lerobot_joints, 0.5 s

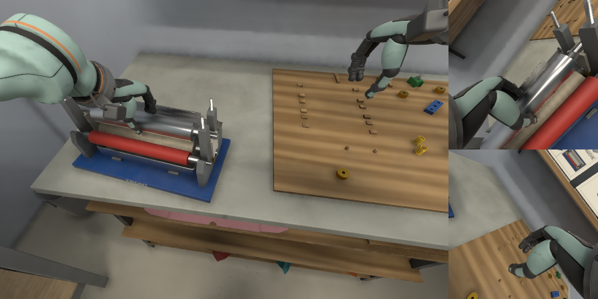R joints 113 88 -68 119 114 -93 83, 530 -227 204, 0 -1 -100, 100 10 0, 34, tips 13 16 104, 17 62 105, 4 63 106. L joints 107 79 -76 123 94 -74 77, 540 162 106, 1 0 -100, -94 33 -1, 32, tips 12 -16 104, 15 -61 105, 2 -60 105. Torso joints 125. Base. Head 0 34. Camera 235 0 400, 62 0 -78, 0 -100 0
{"right_j1.pos": 113.4, "right_j2.pos": 88.0, "right_j3.pos": -67.7, "right_j4.pos": 119.1, "right_j5.pos": 113.8, "right_j6.pos": -93.2, "right_j7.pos": 82.7, "right_grip.pos": 42, "right_thumb_x.pos": 12.6, "right_thumb_y.pos": 16.0, "right_thumb_z.pos": 104.3, "right_index_x.pos": 17.2, "right_index_y.pos": 62.4, "right_index_z.pos": 105.5, "right_middle_x.pos": 3.6, "right_middle_y.pos": 62.6, "right_middle_z.pos": 105.7, "left_j1.pos": 106.7, "left_j2.pos": 79.3, "left_j3.pos": -76.5, "left_j4.pos": 122.8, "left_j5.pos": 94.4, "left_j6.pos": -73.8, "left_j7.pos": 76.9, "left_grip.pos": 39, "left_thumb_x.pos": 11.6, "left_thumb_y.pos": -16.3, "left_thumb_z.pos": 104.2, "left_index_x.pos": 15.0, "left_index_y.pos": -60.7, "left_index_z.pos": 105.4, "left_middle_x.pos": 2.0, "left_middle_y.pos": -60.4, "left_middle_z.pos": 105.3, "t1.pos": 124.6, "forward.pos": 0.0, "left.pos": 0.0, "turn_left.pos": 0.0, "pan.pos": 0.0, "tilt.pos": 34.4}

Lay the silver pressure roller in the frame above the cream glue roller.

{"right_j1.pos": 113.3, "right_j2.pos": 88.0, "right_j3.pos": -67.8, "right_j4.pos": 119.1, "right_j5.pos": 113.8, "right_j6.pos": -93.2, "right_j7.pos": 82.6, "right_grip.pos": 42, "right_thumb_x.pos": 12.8, "right_thumb_y.pos": 16.1, "right_thumb_z.pos": 104.3, "right_index_x.pos": 17.2, "right_index_y.pos": 62.4, "right_index_z.pos": 105.5, "right_middle_x.pos": 3.7, "right_middle_y.pos": 62.7, "right_middle_z.pos": 105.7, "left_j1.pos": 106.7, "left_j2.pos": 79.2, "left_j3.pos": -76.5, "left_j4.pos": 122.5, "left_j5.pos": 94.7, "left_j6.pos": -73.9, "left_j7.pos": 76.8, "left_grip.pos": 42, "left_thumb_x.pos": 11.6, "left_thumb_y.pos": -15.1, "left_thumb_z.pos": 104.3, "left_index_x.pos": 15.0, "left_index_y.pos": -62.7, "left_index_z.pos": 105.6, "left_middle_x.pos": 2.2, "left_middle_y.pos": -61.4, "left_middle_z.pos": 105.3, "t1.pos": 124.8, "forward.pos": 0.0, "left.pos": -0.1, "turn_left.pos": 0.0, "pan.pos": 0.0, "tilt.pos": 34.4}
